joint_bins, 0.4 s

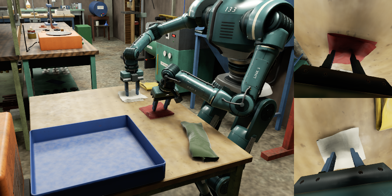R joints 54 55 -77 102 67 -79 136, 419 -275 21, -2 0 -100, -100 -1 2, 46. L joints 24 9 -48 101 40 -89 145, 366 -49 24, 0 -42 -91, 100 -1 0, 48. Torso joints 434. Base. Camera 873 958 518, -37 -85 -37, -92 40 2

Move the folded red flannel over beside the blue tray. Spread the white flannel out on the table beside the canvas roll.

127 127 128 127 127 129 128 106 128 128 128 127 127 129 128 110 128 128 128 128
